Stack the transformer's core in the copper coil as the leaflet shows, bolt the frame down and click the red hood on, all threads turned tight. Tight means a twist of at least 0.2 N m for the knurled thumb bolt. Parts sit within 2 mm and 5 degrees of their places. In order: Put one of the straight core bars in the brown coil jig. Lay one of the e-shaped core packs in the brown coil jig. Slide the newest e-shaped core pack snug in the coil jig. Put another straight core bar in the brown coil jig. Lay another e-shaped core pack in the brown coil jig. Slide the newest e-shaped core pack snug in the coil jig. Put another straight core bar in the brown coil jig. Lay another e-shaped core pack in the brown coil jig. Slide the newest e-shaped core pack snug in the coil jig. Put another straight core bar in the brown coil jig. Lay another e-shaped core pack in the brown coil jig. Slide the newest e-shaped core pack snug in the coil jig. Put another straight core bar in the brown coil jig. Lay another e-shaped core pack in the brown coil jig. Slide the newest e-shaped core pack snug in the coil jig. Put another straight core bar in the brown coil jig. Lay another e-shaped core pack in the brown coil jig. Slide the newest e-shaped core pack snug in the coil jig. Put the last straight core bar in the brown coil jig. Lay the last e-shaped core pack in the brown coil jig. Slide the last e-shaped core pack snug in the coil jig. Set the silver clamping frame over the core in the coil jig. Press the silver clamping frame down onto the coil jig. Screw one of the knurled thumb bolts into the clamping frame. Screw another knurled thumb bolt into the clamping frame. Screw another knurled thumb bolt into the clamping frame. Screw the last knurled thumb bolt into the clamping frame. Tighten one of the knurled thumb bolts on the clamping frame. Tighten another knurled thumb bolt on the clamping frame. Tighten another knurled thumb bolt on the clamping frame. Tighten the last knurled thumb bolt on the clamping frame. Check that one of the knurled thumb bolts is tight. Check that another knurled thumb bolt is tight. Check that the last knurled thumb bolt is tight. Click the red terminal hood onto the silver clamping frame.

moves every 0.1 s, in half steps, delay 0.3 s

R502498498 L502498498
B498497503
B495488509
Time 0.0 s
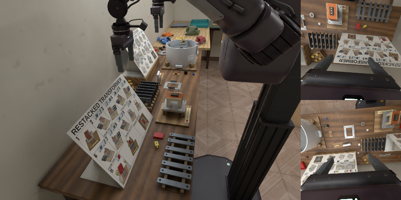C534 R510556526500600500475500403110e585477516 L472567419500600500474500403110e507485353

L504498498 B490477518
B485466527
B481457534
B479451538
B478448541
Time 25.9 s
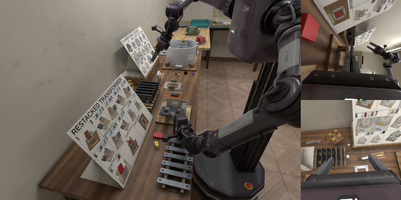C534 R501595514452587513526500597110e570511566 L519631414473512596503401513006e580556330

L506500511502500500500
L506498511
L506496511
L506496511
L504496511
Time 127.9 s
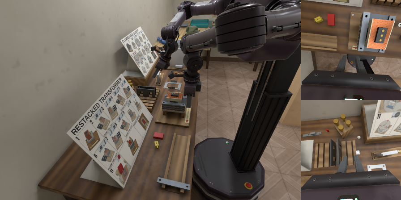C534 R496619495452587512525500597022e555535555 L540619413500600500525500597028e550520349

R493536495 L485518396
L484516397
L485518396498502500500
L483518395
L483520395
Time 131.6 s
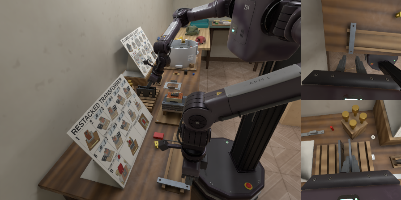C534 R487635485452587513525500597006e546543541 L527634332500600500527500596028e590527320

R502456502
R506414503498500502500
R517410505487500504500
R535432508477500506500
R545452512468500508500
R547466511466500510500
R546476506466500510500
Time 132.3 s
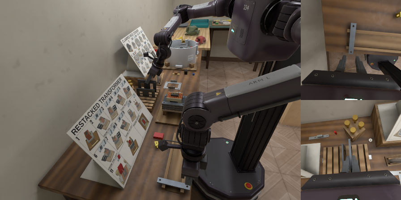C534 R488623485451587509525504597006e549538546 L526635332500600500527500596028e590527320

R545480500466500510500
R544484494463500512500
R543488489464500510500
R541492485466500510500
R540496481466500510500
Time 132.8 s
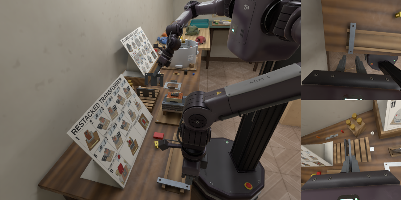C534 R500614487444581483524536590006e570536567 L527634332500600500527500596028e590527320

R539500477464500510500
R537502474464500510500
R537504474465500512500
R539504475465500512500
R539502475466500510500
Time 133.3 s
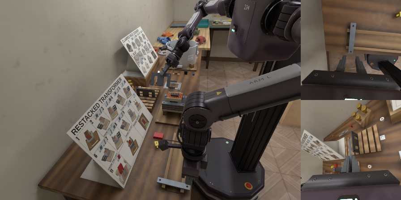C534 R511613482438566457519565573006e588537575 L527634332500600500527500596028e590527320

R537500474464500510500e491522492
R537500474464500510500
R537500474466500510500
R539504477466502510500
R539508477466502510500
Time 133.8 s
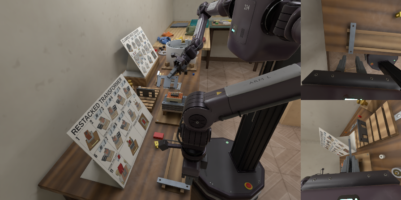C534 R521614475433543439513587547006e591541575 L527634332500600500527500596028e590527320

R537522478466500510500
R530536479468500510500
R517542475474500507500
R503538472483500505500
R497522481491500502500
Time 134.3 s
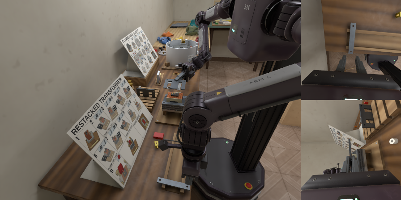C534 R531617469430515430505598517006e588554570 L527634332500600500527500596028e590527320

hold
hold
hold
hold
R502498500498500502500
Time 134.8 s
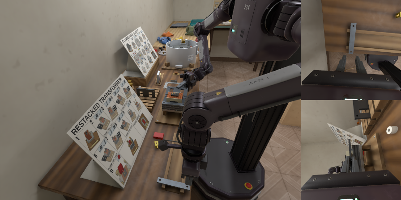C534 R532625463430503429501600503006e585568562 L526634332500600500527500596028e590527320

R501500496
R499504494498500502500
R499504494
R499502494
R499498492
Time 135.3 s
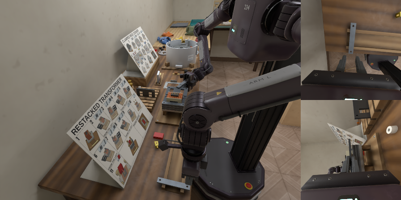C534 R532625463430502429501600502006e585568561 L527634332500600500527500596028e590527320

R500498490
R500498490
R499498492
R499498492
R498496491
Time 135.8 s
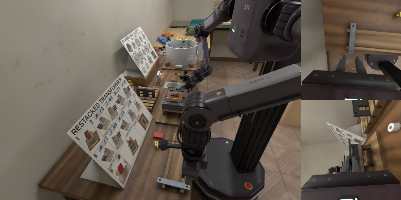C534 R532626460430502429501600502006e584570559 L527634332500600500527500596028e590527320

R498496491498500502500
R500496490e488506490
R500498490
R498498491
R499498492
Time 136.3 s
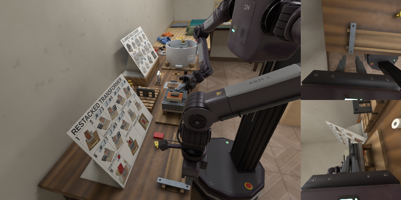C534 R531626457430502429500600502006e583571558 L527634332500600500527500596028e590527320

R499498492
R500498490
R500498490
R499496492
hold
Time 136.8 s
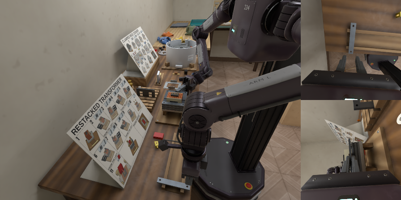C534 R530626454430501429500600502006e582573556 L527634332500600500527500596028e590527320

hold
hold
hold
R502500502500500500515
hold
hold
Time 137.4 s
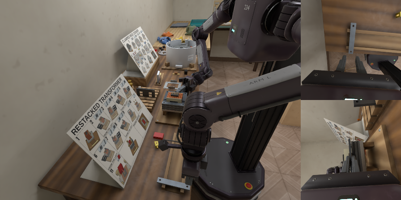C534 R530626452430501429500600502006e581574555 L527634332500600500527500596028e590527320

hold
hold
R506500513
R511498528
R514498537
R513500539
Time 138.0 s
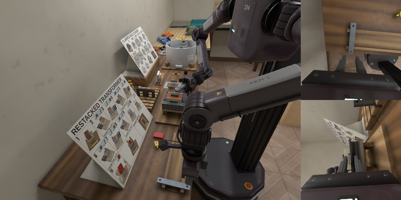C534 R529626452430502429500600502021e581574555 L527634332500600500527500596028e590527320

R506494532
R497482518
R489478502
R489482492
R491490482
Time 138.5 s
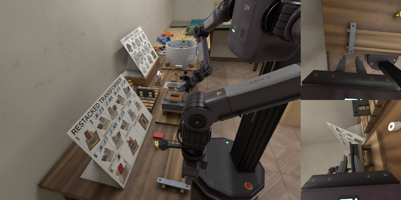C534 R532626461430502429500600502021e584570560 L527634332500600500527500596028e590527320

R493496474
R493498470
R493498470
R494498475e483510483
R495498481
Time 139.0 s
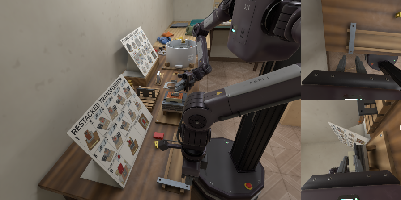C534 R529622457430502429500600502021e582569559 L527634332500600500527500596028e590527320

R498498489
hold
hold
hold
R511482539502500498500 L502528500
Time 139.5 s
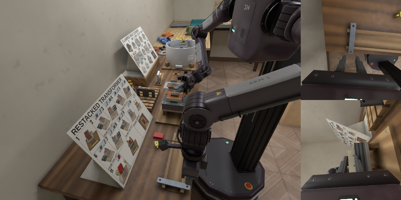C534 R527622452430502429500600502021e580572556 L527634332500600500527500596028e590527320

R519468575507498495500 L502552502
R516478578518494489500 L504536503
R509496563525490484500
R503504551530490483500 L502498500
R504508545532490481500
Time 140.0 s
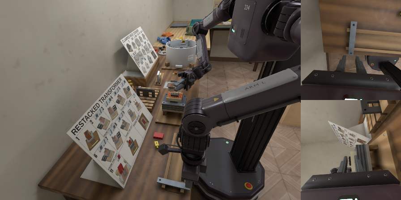C534 R529619459430505429502600505021e583564563 L527641332500600500527500596028e587529321

R504508545532490481500
R502508547530490481500
R503508549530490481500
R503508549532490481500
R503508549532490481500
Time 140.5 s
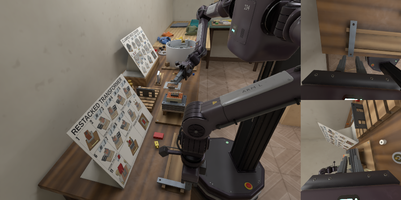C534 R530620474440536429516593533021e591543575 L527642332500600500527500596028e587529321

R505508548532490481500
R505508550532490481500
R505506550532490481500
R505506550532490479500
R505506550532490479500
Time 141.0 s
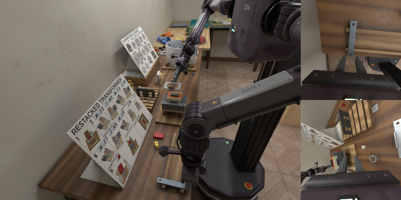C534 R530622487454565439527575560021e600533578 L527642332500600500527500596028e587529321

R505506552530490481500
R506506554532492481500
R507504552532492481500
R505502550532490481500e445496488
R505504552532490479500e442500485
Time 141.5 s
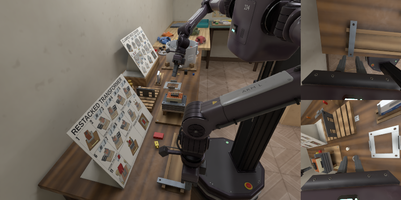C534 R531624501472587459531549582021e598531578 L527642332500600500527500596028e587529321

R503502551532490479500e440502483
R507504550532490479500e440502481
R505502548530490483500e447502480
R505502529518494489500e462498485
R502500511e481496492
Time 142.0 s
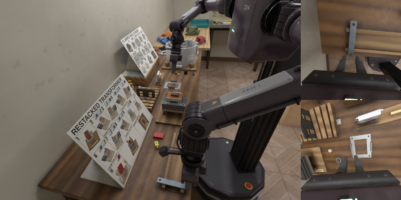C534 R531625516491599486529516594021e586531575 L527642332500600500527500596028e587529321

Re492500497
hold
L502500500
L502510500
L502524500
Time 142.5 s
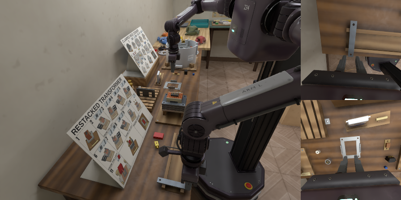C534 R532625522500600500526500597021e580530573 L527642332500600500527500596028e587529321

L502528500
L502524502
L502516500
L502510500
L502504500
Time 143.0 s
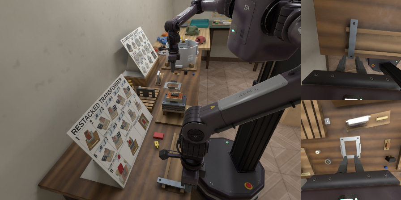C534 R532625522500600500526500597021e579530573 L527646332500600500527500596028e585530321

hold
hold
hold
L502498502500500500472
hold
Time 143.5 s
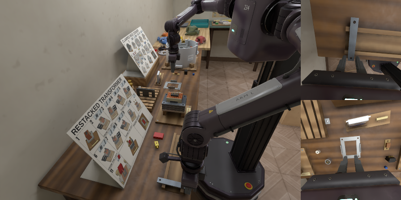C534 R532625522500600500526500597021e579530573 L527649332500600500527500596028e584531322

hold
hold
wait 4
L504468521
L508438546
L513438572
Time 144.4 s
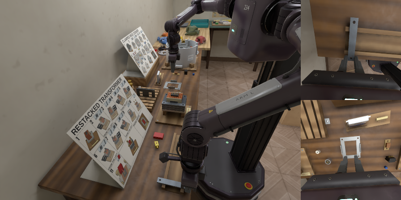C534 R532625522500600500526500597021e579530573 L527649332500600500527500596019e584531322

L518454589
L519462597
L517464597
L519466595
L519466597e458492519
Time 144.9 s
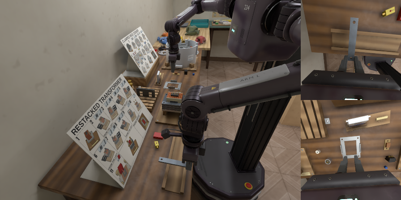C534 R532625522500600500526500597021e579530573 L530637349500600500527500596019e587529321

L519464597e451488522
L517462595e448488529
L519462595
L517462595
L519464595
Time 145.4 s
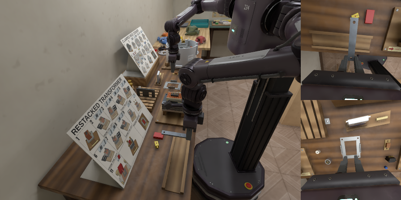C534 R532625522500600500526500597021e579530573 L534627375500600500527500596019e579527324

L519462595e433478555
L519462595e431466565
L517462595e433458575
L517462595e438456584
L517462595e447454588
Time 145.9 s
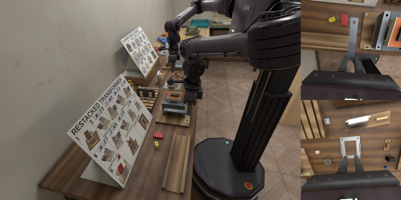C534 R532625522500600500526500597021e579531573 L538617402500600500527500596019e562523335

L518464593e457456592
L520468593e464456595
L518486593e469466600
L518512589e472496599
L515544572
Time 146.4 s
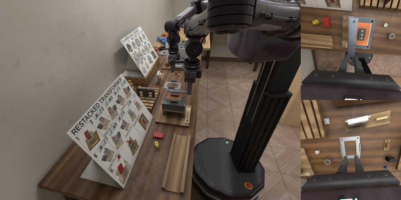C534 R532625523500600500526500597021e579531573 L542607428500600500527500596019e546511358

L509568552
L496570522
L487556496e493546503
L490532488
hold
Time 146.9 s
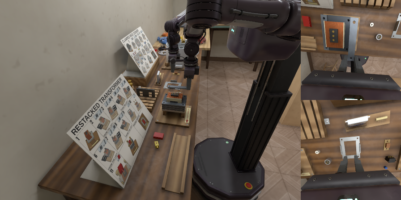C534 R532625523500600500526500597021e579530573 L545617449500600500527500596019e538513382

hold
hold
L495502493
L491506484
L493506484
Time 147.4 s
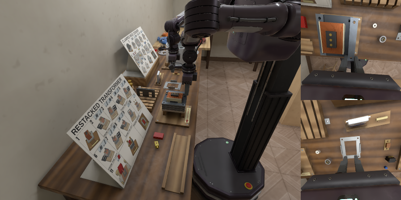C534 R532625523500600500526500597021e579530573 L543623447500600500527500596019e537519383

L498504491
L501504496
L502504498
hold
hold
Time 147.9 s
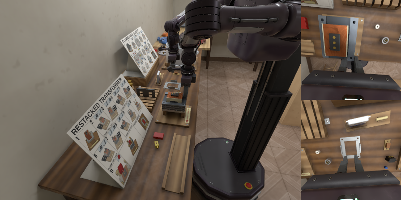C534 R532625523500600500526500597021e579530573 L541625445500600500527500596019e537519381

hold
L500500498500500500510
L500500498500498500509
hold
hold
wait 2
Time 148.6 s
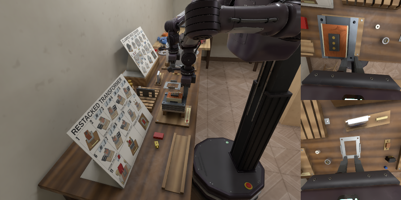C534 R532625523500600500526500597021e579530573 L541626445500600500526500596019e537520381

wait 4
L503500496
hold
L503498496
hold
hold
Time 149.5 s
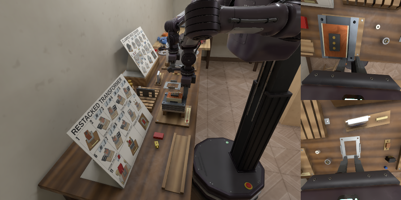C534 R532625523500600500526500597021e579530573 L541626445500600500526500597028e537520381

L518474493500500500496
L528448493500500502500
L505434507503500507500
L469436523504500513500
L436460539505500517500
L412488549504500521500
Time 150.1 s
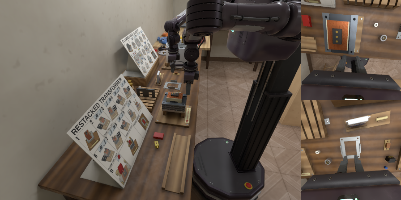C534 R532625523500600500526500597021e579530573 L544619444499600500526500597028e538517379

L403502553506500521500e496498546
L405504554506500523500
L405502552508500524500
L407504552508500524500
L405508552508500524500
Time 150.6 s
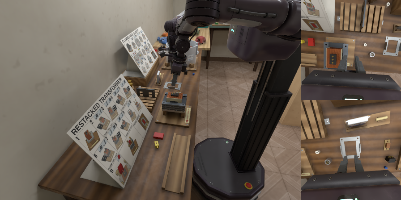C534 R532625523500600500526500597021e579530573 L523612457481598505526500597024e538512386

L407514552508500524500
L409520551508498524500
L414528547506498523500
L439546534505500517500
L470558517
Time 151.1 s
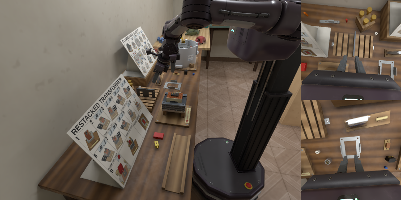C534 R532625523500600500526500597021e579530573 L496615471461591510526500597024e537516398

L489540502501500504500
L500514498
hold
hold
L502516498
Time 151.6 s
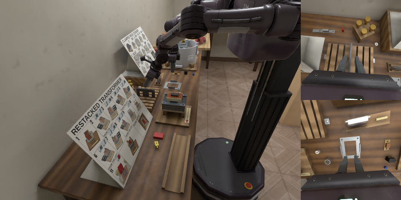C534 R532625523500600500526500597021e579530573 L484626478452587512525501597024e538526408

L500532498502502500500e502538500
L502538498e501546494
L501536496e504538503
L503526496e504526511
L502512498e503514507
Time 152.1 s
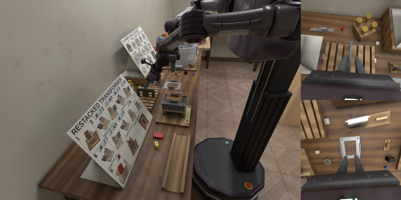C534 R532625523500600500526500597021e579530573 L485630478452587513526500597024e538530408

hold
hold
hold
hold
L502498498500500500476
hold
